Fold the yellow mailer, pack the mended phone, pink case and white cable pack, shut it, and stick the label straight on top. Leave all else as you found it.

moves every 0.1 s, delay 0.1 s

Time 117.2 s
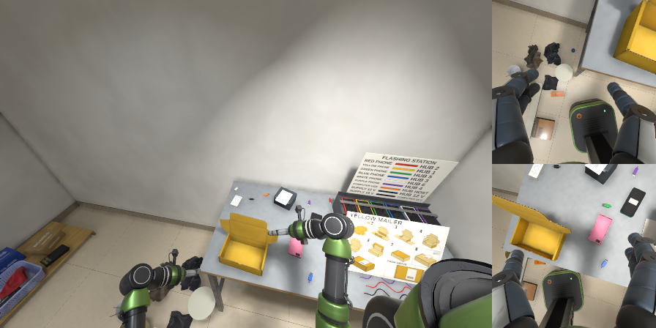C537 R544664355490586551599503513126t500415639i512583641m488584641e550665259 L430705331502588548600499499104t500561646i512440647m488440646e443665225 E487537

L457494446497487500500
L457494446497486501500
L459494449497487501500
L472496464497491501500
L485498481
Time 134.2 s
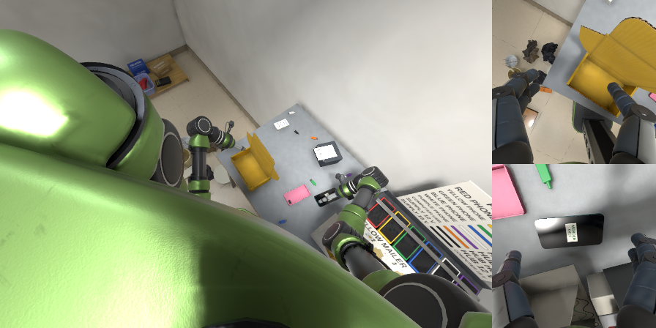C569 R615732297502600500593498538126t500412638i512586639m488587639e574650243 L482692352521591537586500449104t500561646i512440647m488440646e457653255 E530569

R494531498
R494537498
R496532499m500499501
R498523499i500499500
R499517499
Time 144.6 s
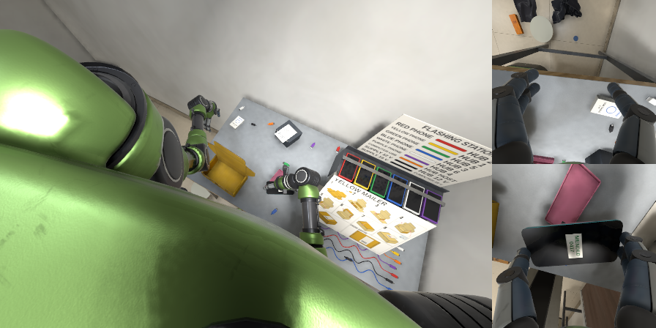C569 R541719303505600506600495499126t500423645i512574647m488573646e551655213 L448730408499600499548502588104t500561646i512440647m488440646e452647312 E530569

R489499504500494500500 B501503477
R489499504501495500500 B501503478
R490499503501495501500 B501504479
R490499503500495501500 B501503480
R490499503500495500500 B501503481
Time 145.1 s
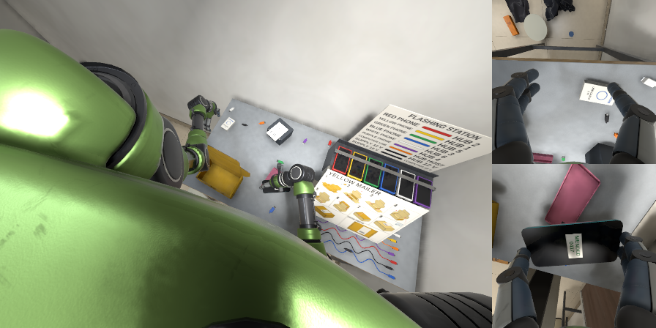C569 R536719305505600507600495506126t500423645i512574647m488573646e552655216 L448730408499600499548502588104t500561646i512440647m488440646e451647312 E530569

R491499502500495500500 B501503482
R492499502500496500500 B501503483
R492499502500496500500 B501502484
R493499502500496500500 B501502485
R493499501 B501502486
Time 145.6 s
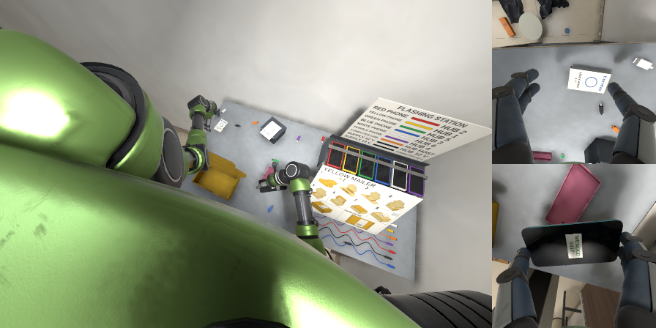C569 R532719307504600507599495513126t500423645i512574647m488573646e552655219 L448730408499600499548502588104t500561646i512440647m488440646e452647312 E530569

R494499500500497500500 B500502487
R494499500500497500500 B500502489
R495499500 B500502491
R495499500501498501500 B501501492
R496499500 B501501493
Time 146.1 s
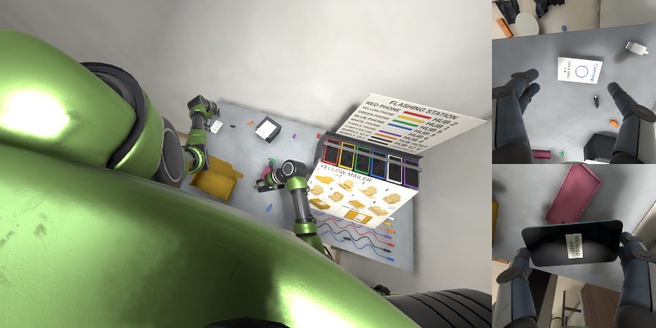C569 R529719308504600507598495518126t500423645i512574647m488573646e552655221 L448730408499600499548502588104t500561646i512440647m488440646e452647312 E530569

R498499500500498500500 B500501494
R499499500500499500500 B500501496
B500500497
R499499498
hold
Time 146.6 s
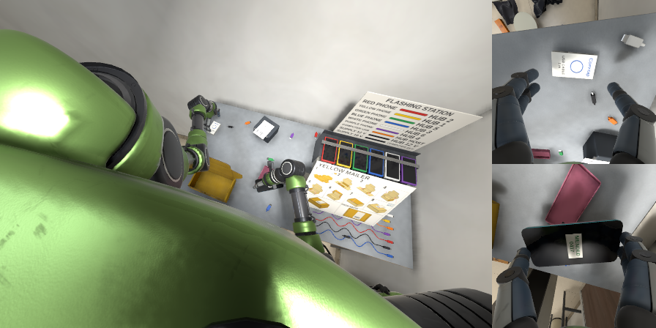C569 R528719308504600507598495519126t500423645i512574647m488573646e552655221 L448730408499600499548502588104t500561646i512440647m488440646e451647312 E530569

hold
R500499499
hold
hold
L496514500
L492528501500499500500
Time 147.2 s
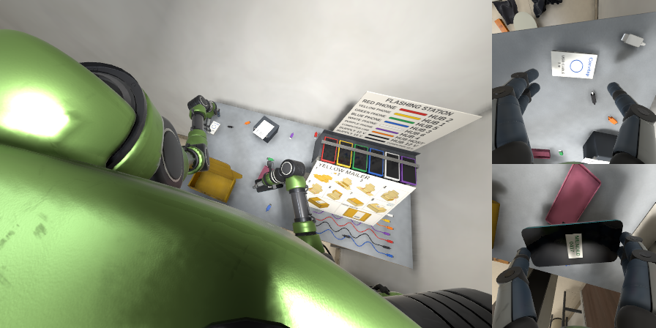C569 R528719308504600507598495519126t500423645i512574647m488573646e552655222 L448731408499600499548502588104t500561646i512440647m488440646e451647312 E530569

L492536501
L494533501
L497526499
L499519498
L500510498
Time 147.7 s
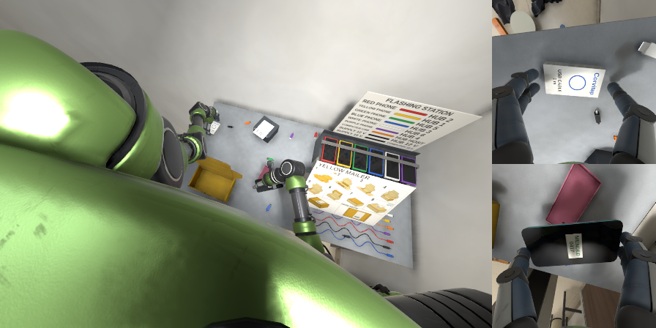C569 R528719308504600507598495519126t500423645i512574647m488573646e552655221 L445744409499600498547502588104t500561646i512440647m488440646e449643321 E530569

L500504498
hold
Lt500497500i500503500m500505500
Lt500496500i500504500m500506500
Lt500496500i500504500m500506500
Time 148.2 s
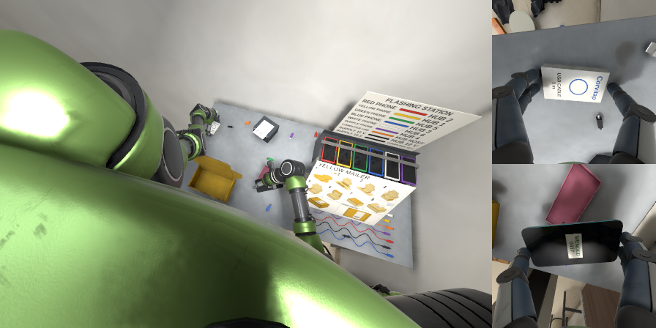C569 R528719308504600507598495519126t500423645i512574647m488573646e552655221 L445746409499600498547502588101t500560646i512441647m488442646e449641324 E530569

Lt500496500i500504500m500506500
Lt500496500i500504500m500506500
Lt500496500i500504500m500506500
Lt500496500i500505500m500506500
Lt500501500i500505500m500501500
Ri500489504m500480505 Lt500501500i500505500
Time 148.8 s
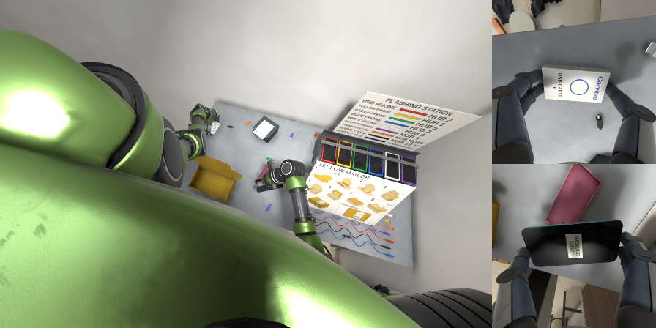C569 R528719308504600507598495519126t500423645i512574647m488573646e552655221 L445746409499600498547502588088t500554646i512449647m488450646e449641323 E530569

Li500505500
Lt500493500i500503500m500505500
Lt500486500i500507500m500510500
Lt500481500i500510500m500514500
Li500511500
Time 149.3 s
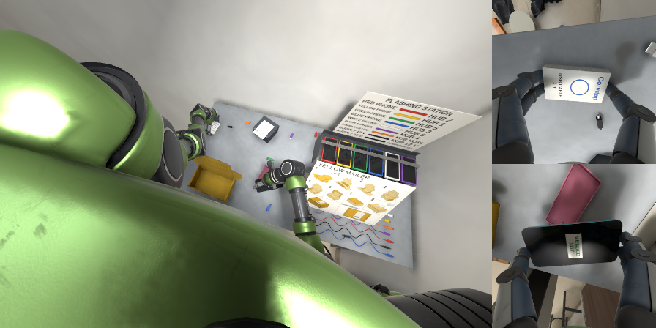C569 R528719308504600507598495519126t500423645i512573647m488573646e552655221 L445746409499600498547502588085t500553645i512451647m488451646e449641323 E530569

Lt500482500i500514500m500516500
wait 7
L501497499
hold
hold
hold
R483500483501507500500 L500488499
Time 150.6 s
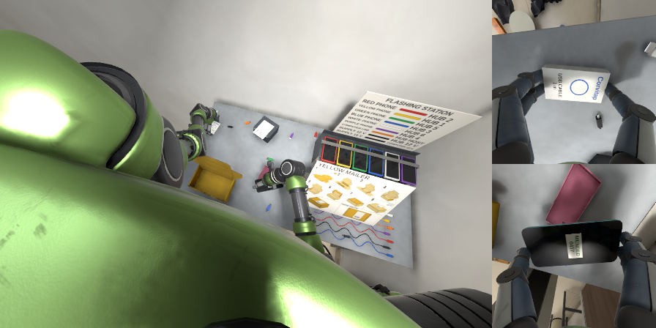C569 R528719308504600507598495519126t500423645i512573647m488573646e552655221 L445746409499600498547502588083t500552645i512451647m488452646e449641323 E530569

R465501467502514500500 L500476499500502501500
R451502454502520501500 L500462498499510502500
R447502452503522501500 L499453496499520505500
R443503459503523502500 L495453497498527506500
R439504470503523502500 L489459498497530507500
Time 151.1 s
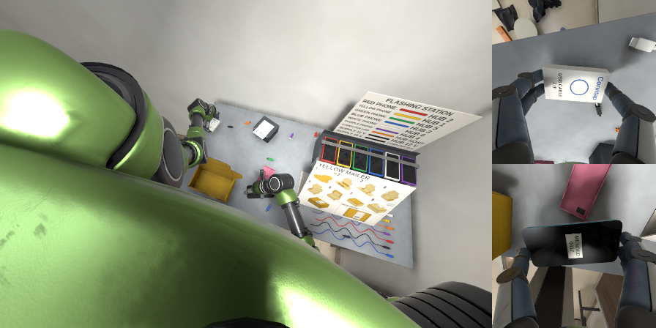C569 R514720296505599508600495500126t500423645i512573647m488573646e555655209 L445736409497600498555503583083t500552645i512451647m488452646e450645316 E530569

R435506488503523502500 L479469500497531507500
R432506504503522502500 L470478500497531507500
R430505516502518502500 L463484499497531507500
R431504521502512502500i500490503m500480505 L458488497497531507500
R432502525 L457489497497531507500
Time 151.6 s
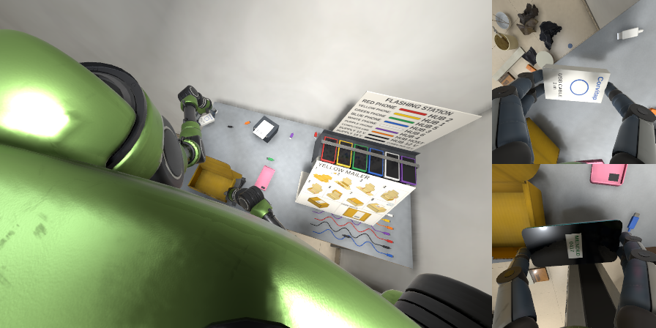C569 R487722292507599510595496467126t500423645i512573647m488573646e555655215 L435723409485599499585513551083t500552645i512451647m488452646e447644318 E530569

R434501527501503501500 L460490496497529506500
R436501528 L472491497498520504500
R439505528
R451520524
R465537520 L500499499499501501500
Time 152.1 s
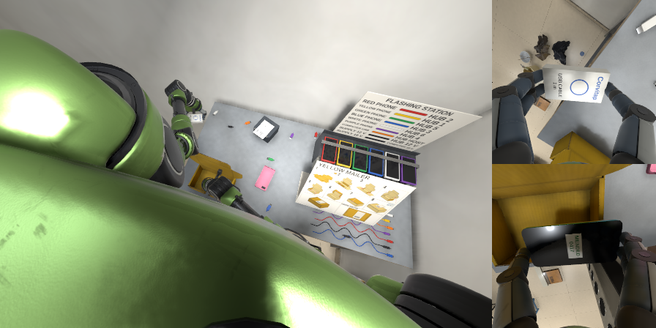C569 R459724304507599510592497462126t500423645i512573647m488573646e535652234 L421720408478598503596521517083t500552645i512451647m488452646e442640323 E530569

R482547512
R494547506 L501498498
R501538502
R503528500
R502515499
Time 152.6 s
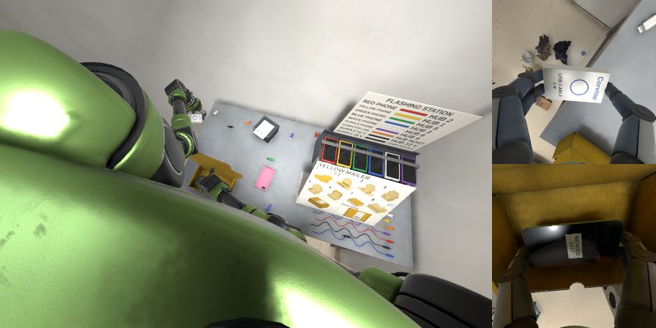C569 R450742310507599510592497462126t500423645i512573647m488573646e520645247 L421720408477597502596522516083t500552645i512451647m488452646e442640323 E530569

hold
hold
R501500498
hold
hold
R501500498t500509503i500496501m500490503
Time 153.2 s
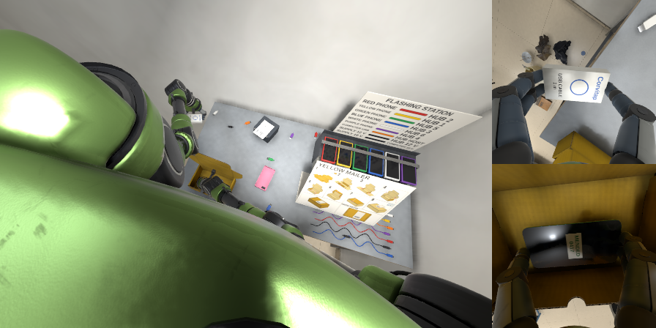C569 R450746310506599511592498462126t500423645i512573647m488573646e518643249 L421720408477597502596522516083t500552645i512451647m488452646e442640323 E530569

Rt500501500i500501500m500500501
Rt500499499i500502499m500502500
Rt500498499i500503499m500503500
Rt500496498i500503498m500503498
Rt500496498i500504498m500503498
R500499499i500503498
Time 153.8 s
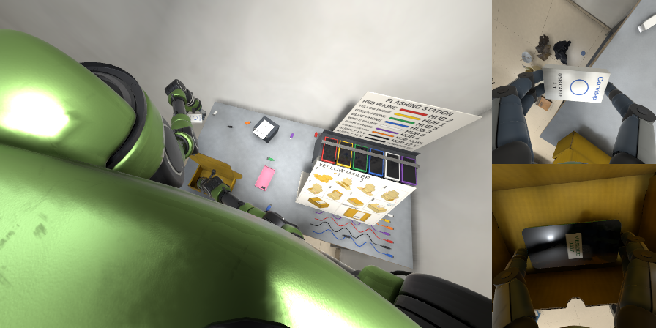C569 R450746310506599511592498462126t500419643i512577645m488577646e518643249 L421719408477597502596522516083t500552645i512451647m488452646e442640323 E530569

Rt500499499m500503498
Rt500501500
hold
Rt500501501
Rt500501501
R500495499
R500486499
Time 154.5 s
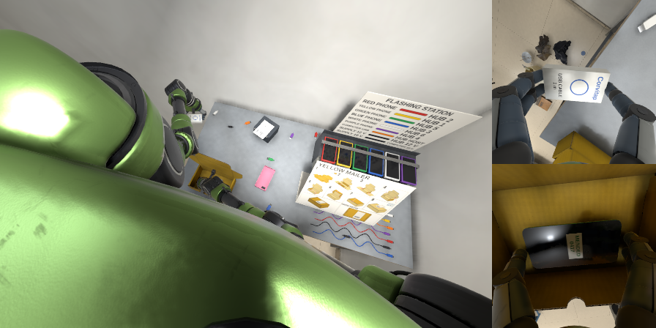C569 R450746310507599511592498462126t500419642i512579644m488580643e518643249 L421719408477597502596522516083t500552645i512451647m488452646e442640323 E530569

R500471497
R500452494
R510444489
R526449481 L501498498501500500500
R545465474500500500500
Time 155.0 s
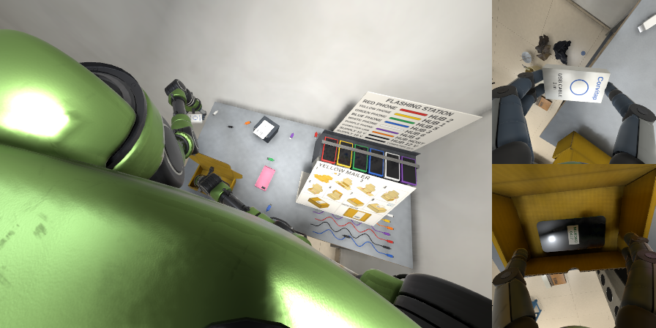C569 R451730308506599511593498462126t500419643i512579644m488580643e525648242 L421720408477597502596522516083t500552645i512451647m488452646e442640323 E530569

R557479470
R562489469499499499500t500494495i500507495m500506496 L500499499
R564494470498497499500 L500499499
R561496473494492497500i500506496
R556497478488484494500
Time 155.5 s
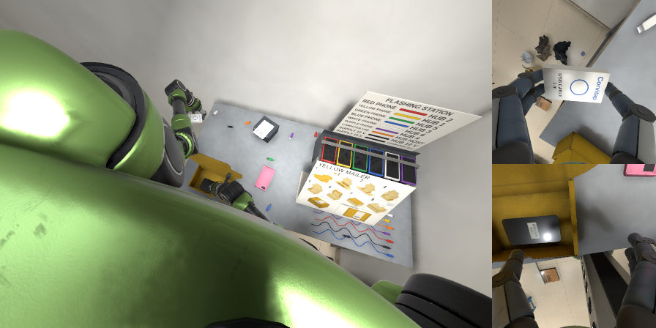C569 R475722297506599510593498464126t500415639i512584640m488584640e546655225 L421719408477597503596522516083t500552645i512451647m488452646e441640323 E530569

R550496482483478491500t500499500
R547496486481474490500
R546496491481472491500
R546496498482472493500
R546497508486471496500
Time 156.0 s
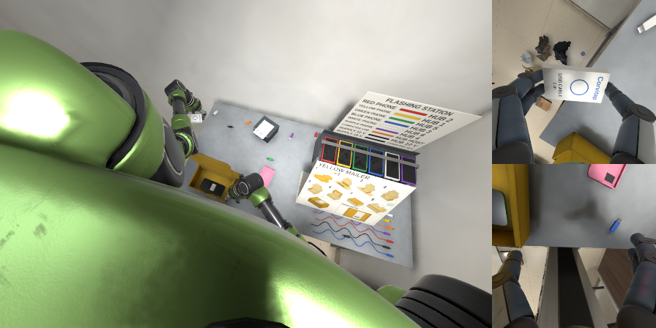C569 R499721290519598489598481503126t500413638i512586639m488586639e550655222 L421720408477597503596522516083t500552645i512451647m488452646e442640323 E530569

R547498521492470501500
R547498533498469506500
R546499541502469509500
R543499545504469510500
R540500548506469510500
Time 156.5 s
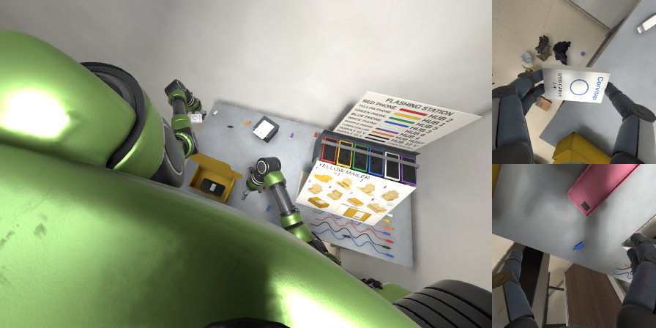C569 R517720301518598492590487543126t500413638i512586639m488586639e549655229 L421719408477597503596522516083t500552645i512451647m488452646e441640323 E530569

R532500548507469510500
R520501548507468510500
R509510541504468509500
R502528529498469506500
R500533516496475503500
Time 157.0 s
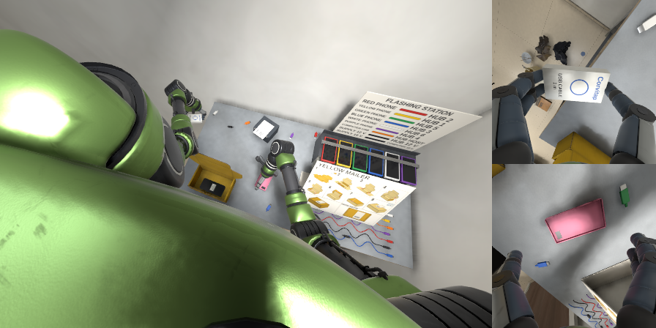C569 R526722322503600505562494578126t500413638i512586639m488586639e548651246 L421719408477597503596522516083t500552645i512451647m488452646e441640323 E530569

R500524506496484501500
hold
hold
hold
hold
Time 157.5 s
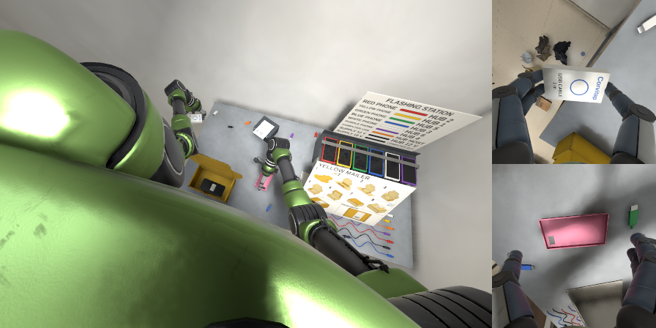C569 R526730324501600501546499589126t500413638i512586639m488586639e546647258 L421719408477597503596522516083t500552645i512451647m488452646e442640323 E530569

hold
R500499499
R500509499500501500500
R501527499500503500500
R502539499
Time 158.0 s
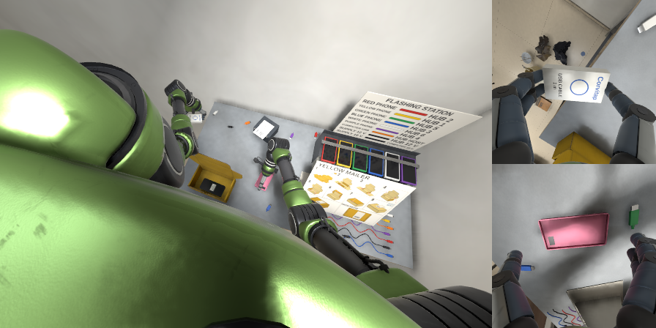C569 R526733324501600501547499588126t500413638i512586639m488586639e546646259 L421720408477597503596522516083t500552645i512451647m488452646e442640323 E530569

R502539499
R502531500501501501500
R501522499
R501514498
hold
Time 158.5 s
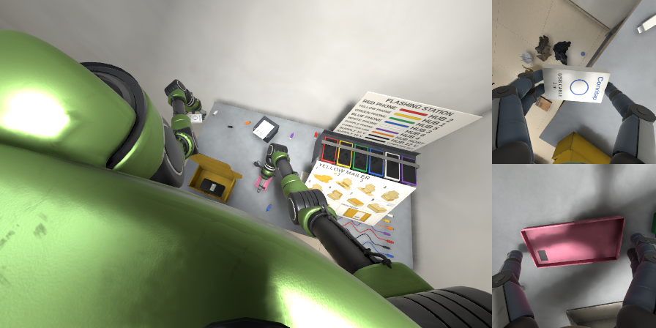C569 R527746324500600501549499587126t500413638i512586639m488586639e545641268 L421720408477597503596522516083t500552645i512451647m488452646e441640323 E530569

hold
hold
Rt500504503i500497503m500496503
Rt500505503i500496503
Rt500505503i500495503m500495503
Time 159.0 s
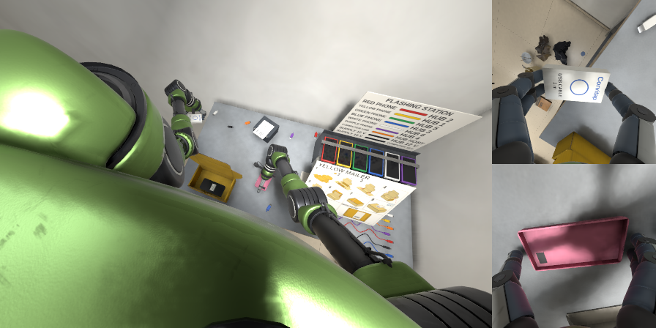C569 R527747324500600501549499587126t500415639i512585640m488585640e545640270 L421719408477597503596522516083t500552645i512451647m488452646e441640323 E530569

Rt500506503i500493504m500494503
Ri500494503m500495503
Ri500495503
Rt500500501i500495503m500501500
Rt500501501i500498501m500498501
Rt500508503i500493502m500493502
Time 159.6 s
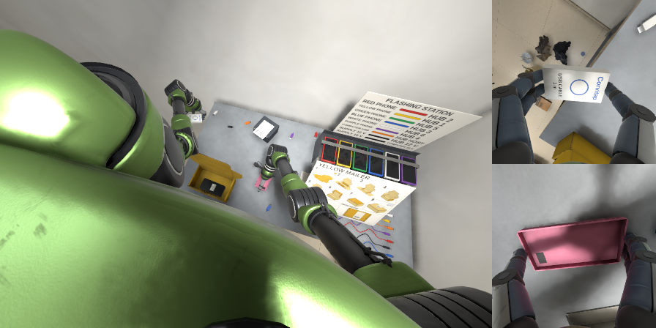C569 R527747325500600501549499587126t500419642i512578645m488580644e545640270 L421719408477597503596522516083t500552645i512451647m488452646e441640323 E530569

Rt500515505i500489503m500488504
Rt500516505i500488504
Rm500489504
R500499499t500514505
hold
R500498499
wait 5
R501498498
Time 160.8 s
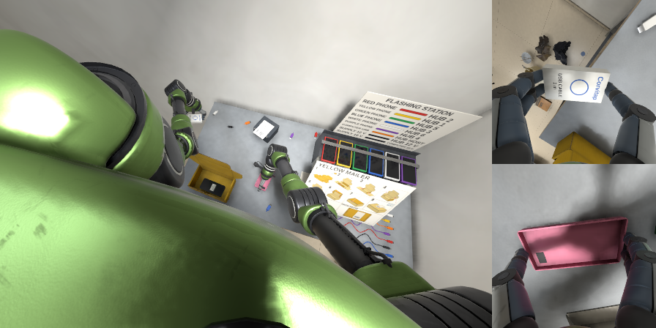C569 R527747325500600501549499587126t500422643i512577645m488577644e545640270 L421719408477597503596522516083t500552645i512451647m488452646e441640323 E530569

R501498497
hold
hold
hold
hold
R500486499500501500500
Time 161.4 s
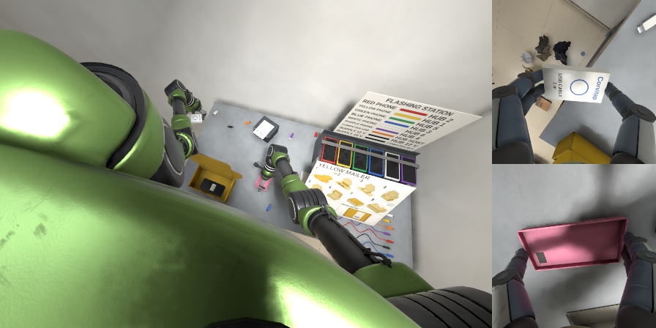C569 R527747324500600501549499587126t500422643i512577645m488577644e545641269 L421720408477597503596522516083t500552645i512451647m488452646e441640323 E530569

R500471499500503500500
R501452499501510499500
R501440497502518499500
R501435494502525499500
R500439487502529500500m500488504
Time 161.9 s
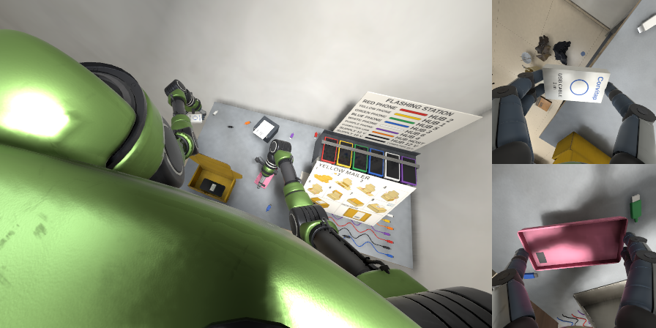C569 R527731324502600503560497580126t500422643i512577645m488577644e547647257 L421719408477597502596522516083t500552645i512451647m488452646e441640323 E530569

R497462471503532500500
R492486454503533500500
R480501443503534500500
R467503441503534501500
R459501442503533501500
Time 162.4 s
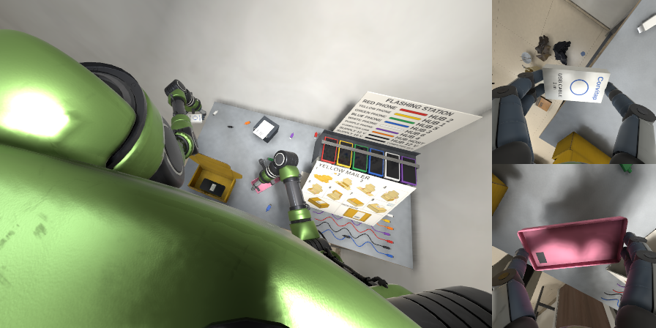C569 R521720307504600506592494538126t500422643i512577645m488577644e551655225 L421719408477597502596522516083t500552645i512451647m488452646e441640323 E530569

R454500445504533502500
R450501453504533502500
R445502464504534502500
R440504483504534502500
R436505499505533503500
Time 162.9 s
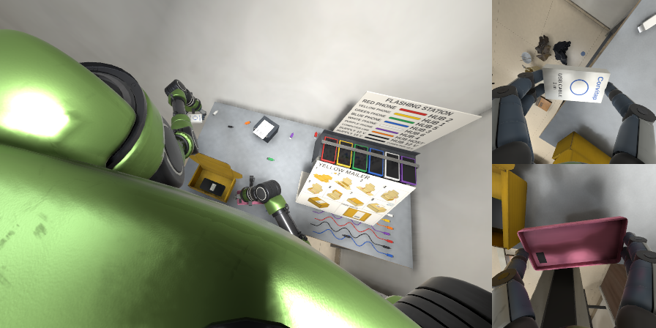C569 R502720290507599508600494494126t500422643i512577645m488577644e557655210 L421719408477597503596522516083t500552645i512451647m488452646e441640324 E530569

R433506513504527503500
R431505520504519503500
R432503525502511502500
R434502527
R436501528
